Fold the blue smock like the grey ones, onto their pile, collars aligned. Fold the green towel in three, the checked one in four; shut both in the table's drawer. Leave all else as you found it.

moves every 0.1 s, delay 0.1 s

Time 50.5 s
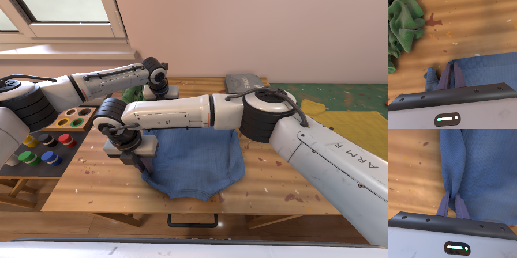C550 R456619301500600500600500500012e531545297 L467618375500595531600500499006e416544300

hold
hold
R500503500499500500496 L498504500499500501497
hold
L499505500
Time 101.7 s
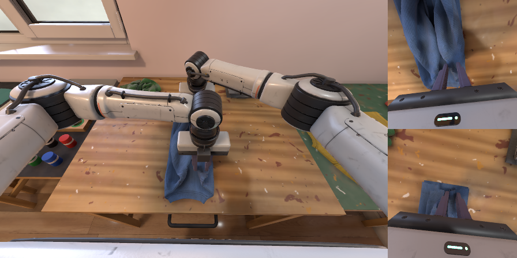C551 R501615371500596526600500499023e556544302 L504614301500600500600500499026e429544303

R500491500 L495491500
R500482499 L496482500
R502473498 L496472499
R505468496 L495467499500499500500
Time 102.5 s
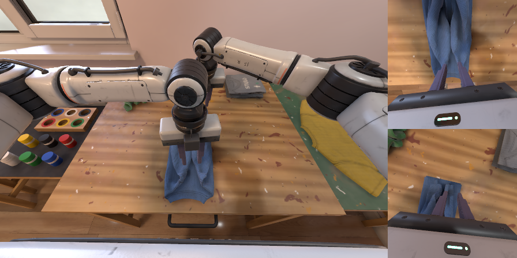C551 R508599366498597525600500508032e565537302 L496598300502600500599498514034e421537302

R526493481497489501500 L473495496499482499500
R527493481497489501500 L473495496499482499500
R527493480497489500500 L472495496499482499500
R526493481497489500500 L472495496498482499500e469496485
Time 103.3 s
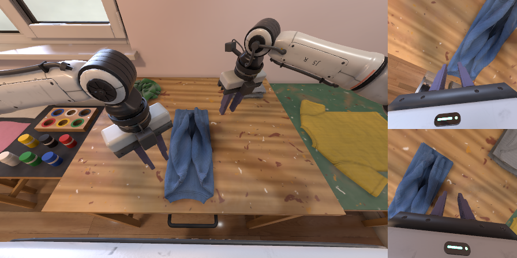C550 R531593349490598516592503540035e596536293 L471594296507600500577494564034e394536290

R519496477498487501500 L479497496498484499500
R512499475499485500500 L486499496498486499500
R505501473500483500500 L492500497498487499500
R501501471501483501500 L495501497498488499500
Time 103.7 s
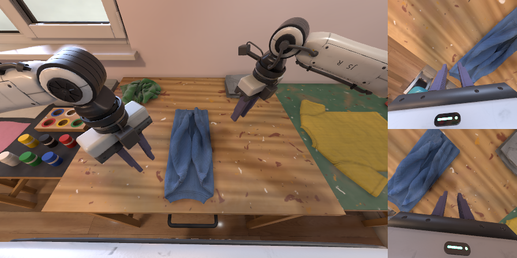C551 R539592337486598512579504561032e608536285 L463593295510599500557495582031e383536281

R500502469501482501500 L497502496499488499500
R500503469501482501500 L498502496499488499500
R499503470501482501500 L497501497498488499500
R499502471501482501500 L497501497498488498500
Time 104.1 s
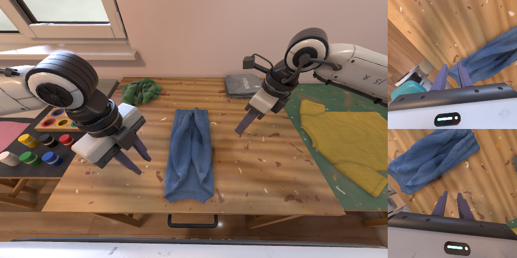C550 R539592326482598511562503578032e613537280 L462593293512599499543495590031e381537279

R500502470500482501500 L497501496498488498500
R500502470500482501500 L497502496498489499500
R500503470501482501500 L497502496499489499500
R499503470501482501500 L497502496499488499500
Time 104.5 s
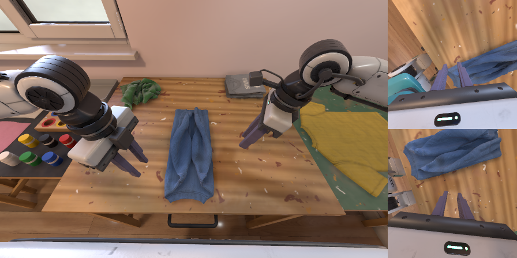C550 R539593313478597507538502592032e619538274 L460594292514599499526497596031e379537276

R499502470501483501500 L497501496498488499500
R500502472501483501500 L497501497498489499500
R500502476500485501500 L497501497499490499500e493497492
R500501480500488501500 L498501498499492499500
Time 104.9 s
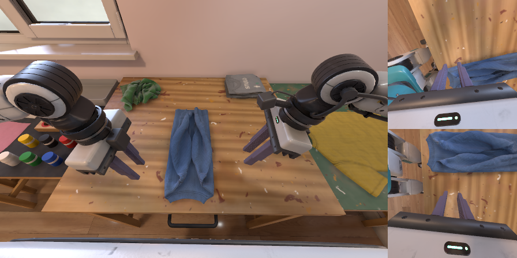C551 R538595299475597502511500599032e623540267 L459595290516599500507499600031e375537272

R500501485500491501500 L499501499499494499500
R500501489500494501500 L499501499499496499500
R500500495500497500500
R499500498
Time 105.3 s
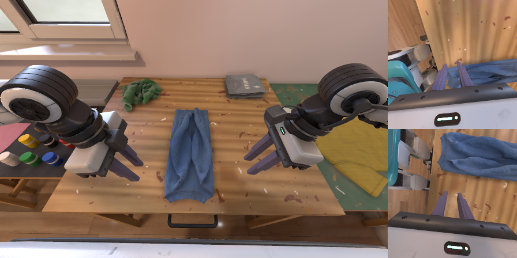C551 R539595294474597500501500600032e625540265 L458595289518598500501500600031e374537270

hold
hold
R496502498 L503502499
R491505496 L507505497
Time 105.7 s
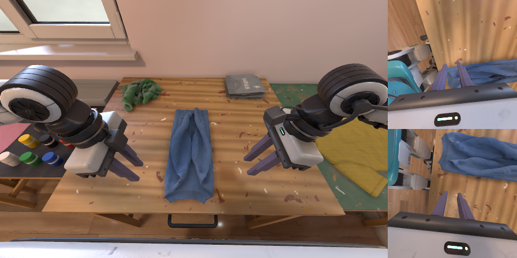C550 R538595294475597500501500600032e625540266 L459595289518598500501500600031e374537270

R485508494 L511508496
R480509492e489503516 L513509495
R477511491e486502519 L515511494
R475512490e484506520 L517512494
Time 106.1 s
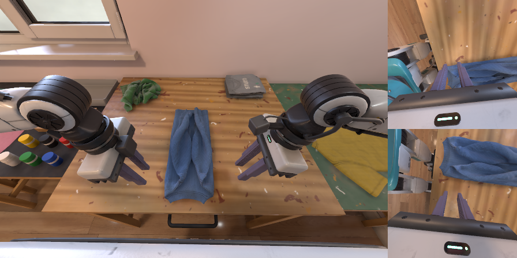C550 R531599291475597500501500600032e621541270 L464599287517598500501500600031e377539274

R474512489 L518512494500499500500
R474513489 L518513494
R475515490 L517515494
R477516491500500501500 L516516495
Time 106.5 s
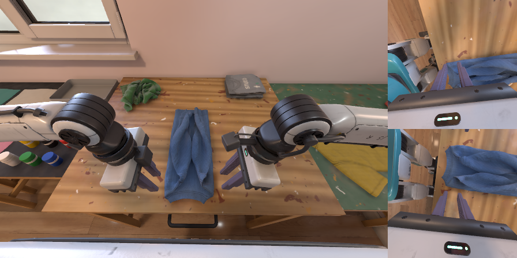C550 R520604286475597500501500600032e613544280 L471604285517599500500500600031e384542281

R482518493 L513518496
R488519496 L510520497
R492517498 L506517498e507508503
R495513499 L504512499501500500500e504502503
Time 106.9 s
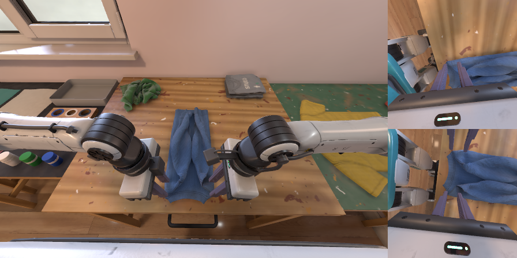C550 R513612283474597500501500600032e606550285 L477613283517599500500500600031e390548285

R498507499 L502506500e502503501
Le501502500
hold
hold
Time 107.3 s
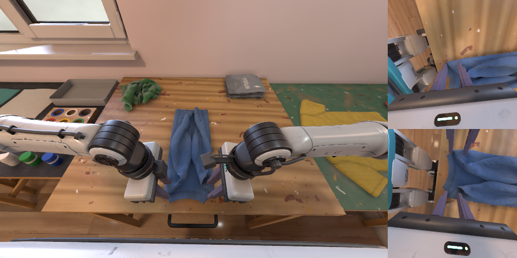C550 R512615283474597500501500600032e604552285 L478615283517599501500499600031e391549286

hold
R499502501 L500503500
R498506501 L501507500
R497509500 L502510499
R496510500 L503511499
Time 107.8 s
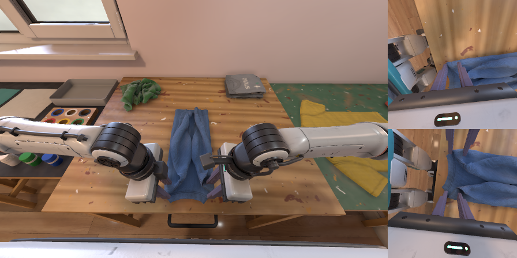C551 R511616283474597500501500600032e604553285 L478617283517599500500500600031e391550286

R497509500 L503509500
R498505500500500500497 L502506500500500500497
R500503500 L500503500500500500496
R500503500 L500503500499500500509
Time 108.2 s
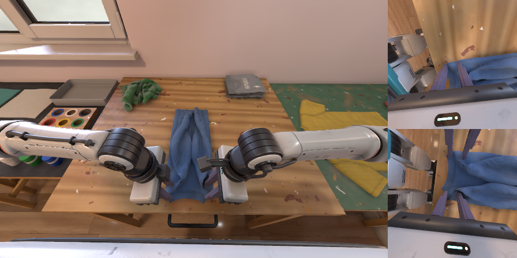C550 R510619284474597500501500600032e603555286 L479619283517599501500499600031e392552286

R500503500499500500496
hold
R500502499499500500503 L499502499
hold
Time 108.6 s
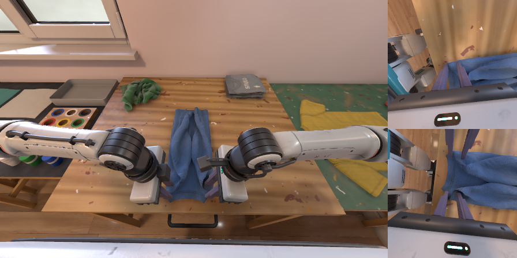C550 R510619284474597501501500600028e603555285 L479619283517599501500499600030e392552286

R500502499499500500497 L500502501499500500494
R500503501 L500502502
R500503502500500500490 L499502503500500500490
R501502503 L499503503
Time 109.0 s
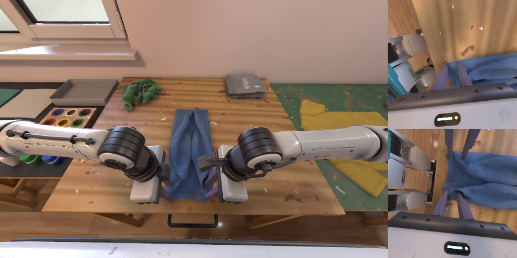C550 R510619284474596501501500600029e603555286 L479619283517598500500500600024e392552286

R501503502499500500494 L499502502499500500494
R500503502 L499502503
R500502502499500499495 L499503503500500501495
R500503503 L499503503
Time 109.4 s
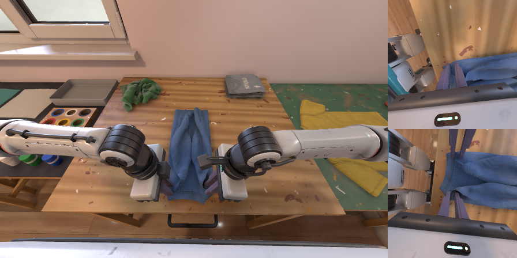C550 R510619285474596501501499600010e603555285 L479619285518598500500499600010e392551286

R501503503499500500497 L499502503499500500497
R501503504 L499502504
R500503503 L499503504
R500503503 L500503504
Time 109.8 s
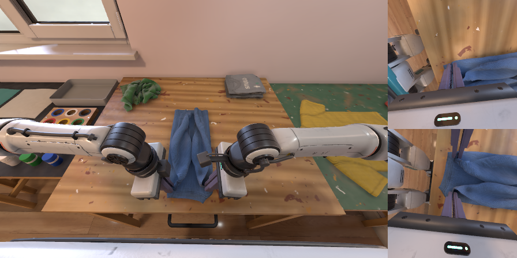C550 R510619286474596500501500600004e603555286 L479619285518598500501500600006e392551286

R501503503 L500502503
R501503503
L499502502
hold
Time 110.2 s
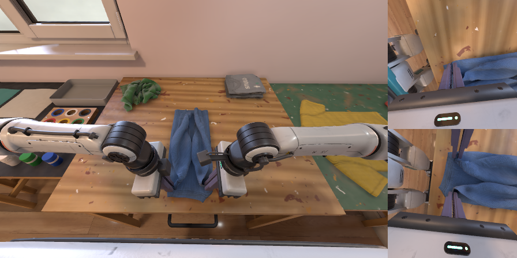C550 R510619287474596500501500600004e603555286 L479619286517598500501500600006e392551286

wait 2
R500500500500500500505
R501500499500500500513
R501499498
R501498497500500499521
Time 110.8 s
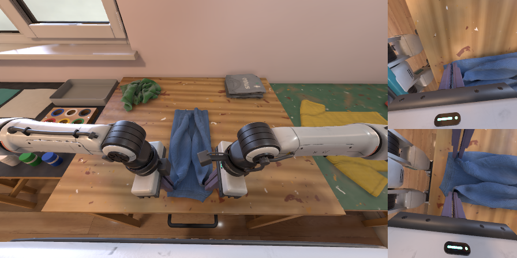C550 R510619286474596500501500600004e603554285 L479619286518598500501500600006e392551286

R501497498502500498500
R501496498504500497507
R501496497506500494500
R501497497508500491500
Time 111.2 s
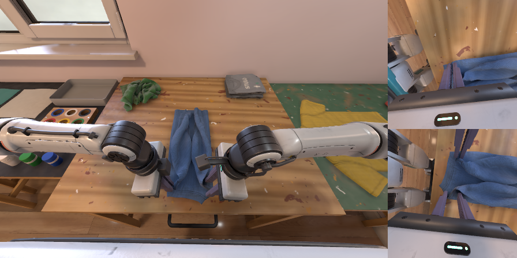C550 R511617285477597504501496600032e602554287 L479619286517598500501500600006e392551286

R500498499506501493500
hold
R501500500
hold
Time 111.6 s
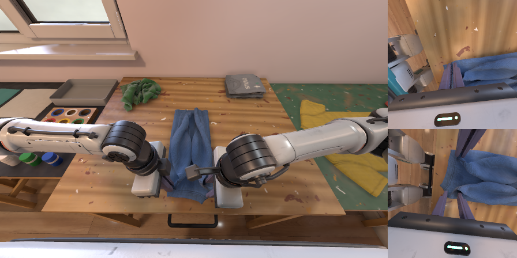C550 R511616284485598511501489599032e595553291 L479619286517598500501500600006e392551286

hold
R499504500
R498507500
R498509500
R498509499
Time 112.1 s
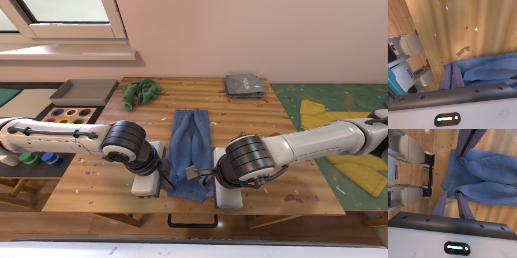C550 R510618284485598511501489599032e594554291 L479619286517598500501500600006e392551286

R499506500
R499505500
R499504500
hold
R499503500
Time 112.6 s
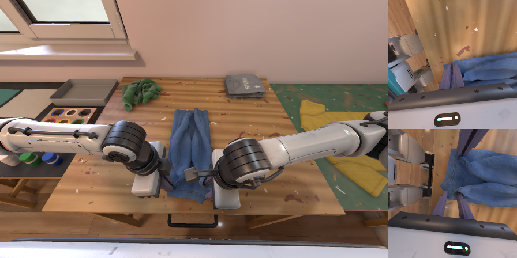C550 R510619284485598510501490599032e594554291 L479619286517598500501500600006e392551286

hold
R499502500
R499502500500500501493
R499503501
R499503503500500501490
R499502504
R499502505
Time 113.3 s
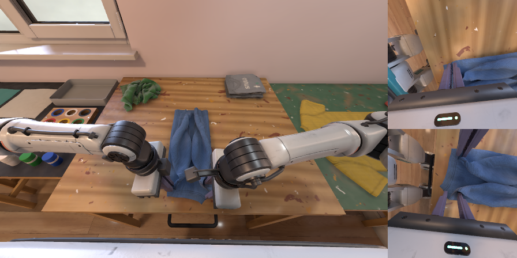C550 R510619284485598510500490600032e595554291 L479619286517598500501500600006e392551286

R500502504500500500490
R500502505501500500490
R500503504500500500496
R500503504500500500494
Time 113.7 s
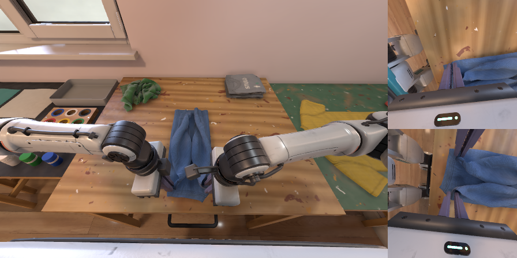C550 R510619286484598511500489599013e595554291 L479619286518598500501500600006e392551286

R500503505500500500494
R501503505
hold
hold
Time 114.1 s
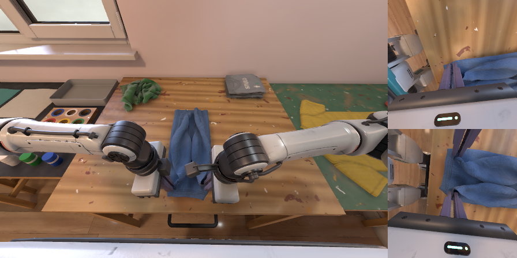C550 R510619287484598511500489599005e595554291 L479619286518598500501500600006e392551286

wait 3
R501500501 L499499501
R501496502 L499496502
R501491502 L500491502
R500486502 L500486502501500500495
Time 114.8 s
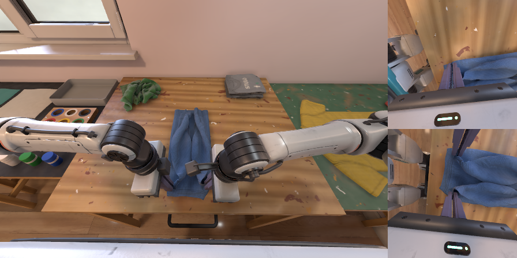C551 R510619288484598510500490599005e595554291 L479618286517598500501500600005e392551286

R500483503 L500483503
R500480505 L500480506
R500478508 L500479508
R500478510 L501478510
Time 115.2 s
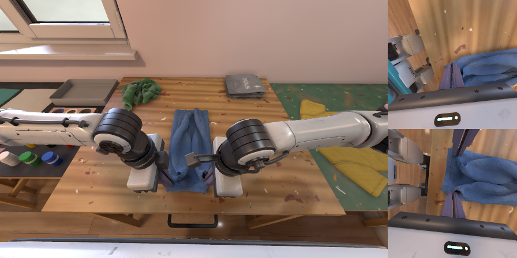C550 R510611289484598510500489599005e595550292 L479611288518598501501499600003e392547287

R500478511 L501478511
R500478511 L500478512
R500478511 L500478512
R500479512 L500479512
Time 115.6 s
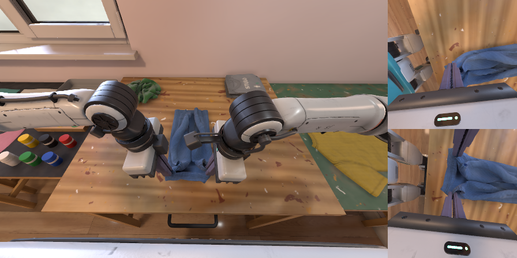C551 R510600294484598510500490599005e595543293 L479600293517598500501499600003e392541289

R500480514499500500500 L500480514
R500482516498501500500 L500482516
R500483518498501500500 L500483518
R500485519497500500500 L500485519
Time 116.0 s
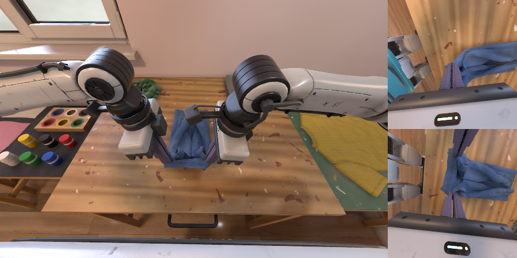C550 R510593300484598509501491600005e595539293 L479592299517598500501500600003e393538289

R501486519496500500500 L500485520
R500486520497500501500 L500486520
R500486520497500501500 L500486520
R501487520497500500500e497497502 L501487521e507490504
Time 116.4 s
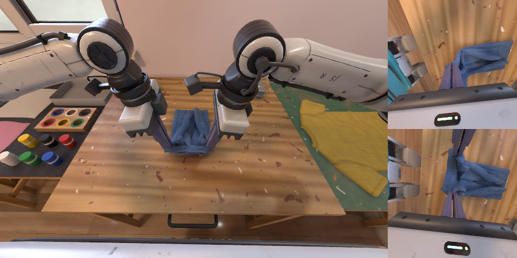C551 R510585309483599503501497600005e593536294 L479585308517598500501500600003e396534291

R500490522498500500500e495494503 L501490522
R500493522 L500493523
R501495524 L500495524
R500495524 L500495525
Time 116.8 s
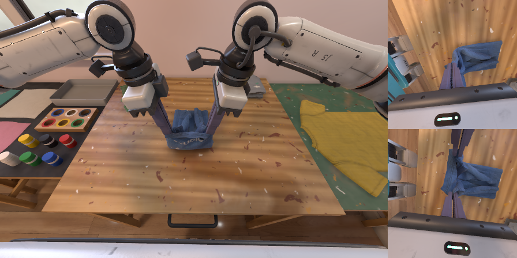C550 R510581317483599500501500600005e591534295 L479581317517598500501500600003e398532293

R500497523 L500497524
R500497522 L500497522
R500497519 L500497519
R501498515 L500498515
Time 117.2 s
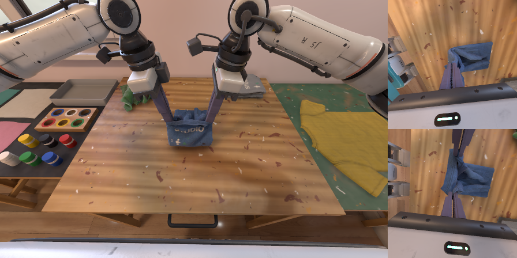C551 R510580327483599500501500600005e588533297 L479579327517598500501500600003e402532295

R501499511 L500499511
R500499508 L500499508
L500499505
hold
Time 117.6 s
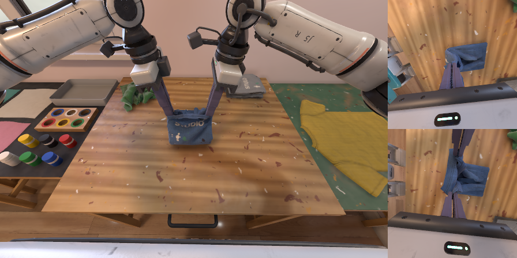C551 R510579333483599500501500600005e585532298 L479579332517598500501500600003e404531296

hold
hold
hold
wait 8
R500501503 L500501503
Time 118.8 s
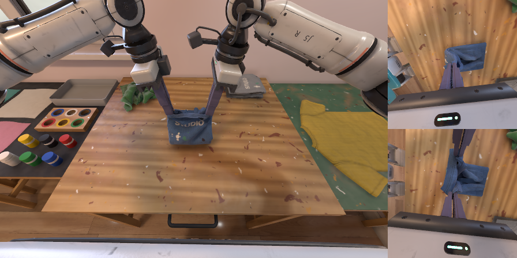C551 R510579333483599500501500600005e585532298 L479579333517598501501499600003e404531296

R500502507 L500502506
R500503510 L500503510e506497503
R500504513 L500504513
R500505517 L501505517
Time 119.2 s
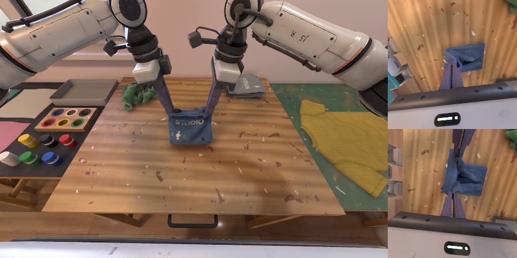C551 R510580336483599500501500600005e584532298 L479580336517598500501500600003e405531297

R500506519 L501507520
R500507521 L500508521
R500507521 L500508521
R500508520 L500508521
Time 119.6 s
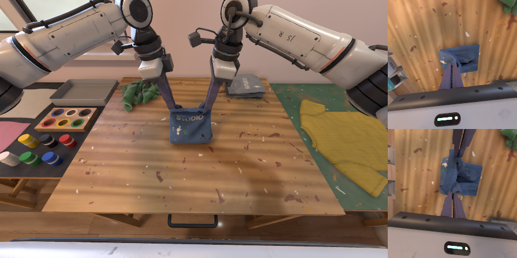C551 R510583346483599500501500600005e579533300 L479583346517598500501500600003e411532299

R500510520 L500510520
R501512519 L500513519
R500514518 L500514518
R500515517 L500515518
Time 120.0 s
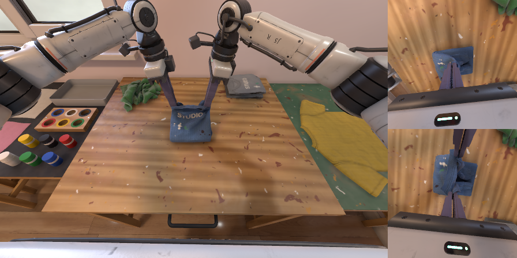C551 R511588353483599500501500600005e575534301 L479588353517598500501500600003e415534300

R500516516 L500516517
R501516516 L500516516
R501516516 L500516516
R500517515 L501517515
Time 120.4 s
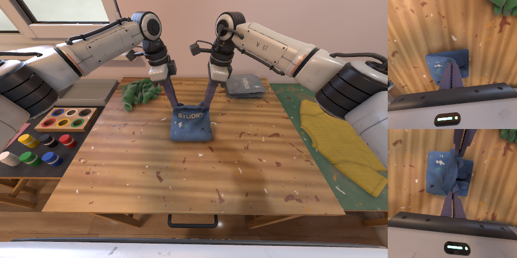C551 R511595360483599500501500600005e569536302 L479595361517598500501500600003e420536302

R500519513 L500519513
R500520511 L499519512
R500519510 L500518511
R500516508 L500517509
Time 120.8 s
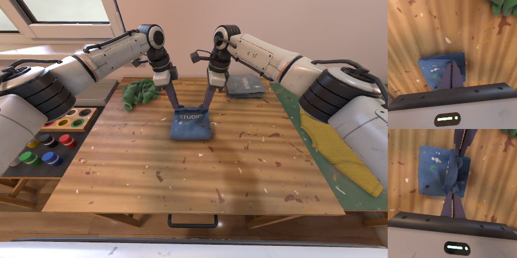C551 R511603366483599500501500600005e563539302 L479603366517598500501500600003e426539303

R500513507 L500514507
R500510505 L500510505
R500507504 L500507503
L500504502
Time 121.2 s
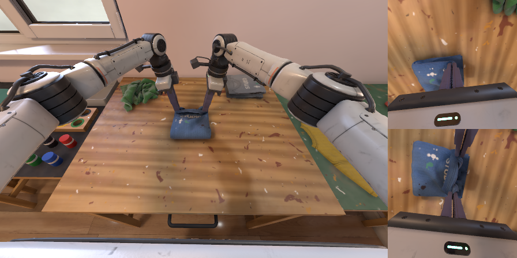C550 R511609368483599500501500600005e558542302 L479609369517598500501499600003e431542303

R500501501
hold
hold
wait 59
R500498497 L500497497
